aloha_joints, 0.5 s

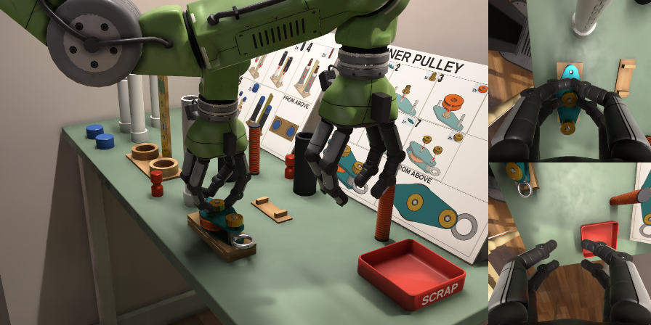R joints 1 8 26 73 129 136 112, 535 -204 159, 0 0 -100, 96 28 0, 36, tips 19 -26 147, 18 26 147, -18 26 146, -18 -26 147. L joints -42 -1 19 77 131 128 21, 361 -34 66, -6 13 -99, 90 43 0, 0, tips 18 6 143, 18 -3 142, -18 -16 146, -18 17 146. Torso joints 817. Base. Camera 325 -807 455, 10 92 -39, 99 -11 0
[-0.730, -0.009, 0.328, 1.337, 2.289, 2.226, 0.370, 0.00, 0.018, 0.006, 0.143, 0.018, -0.003, 0.142, -0.018, -0.016, 0.146, -0.018, 0.017, 0.146, 0.012, 0.147, 0.454, 1.266, 2.253, 2.371, 1.957, 0.29, 0.019, -0.026, 0.147, 0.018, 0.026, 0.147, -0.018, 0.026, 0.146, -0.018, -0.026, 0.147, 0.817, 0.000, 0.000, 0.000]

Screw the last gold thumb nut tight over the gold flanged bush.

[-0.733, -0.036, 0.349, 1.345, 2.283, 2.201, 0.182, 0.00, 0.018, -0.019, 0.127, 0.018, 0.029, 0.117, -0.018, 0.029, 0.115, -0.018, -0.028, 0.116, 0.007, 0.144, 0.456, 1.269, 2.249, 2.374, 1.960, 0.29, 0.019, -0.026, 0.147, 0.018, 0.026, 0.147, -0.018, 0.026, 0.146, -0.018, -0.026, 0.147, 0.817, 0.000, 0.000, 0.000]
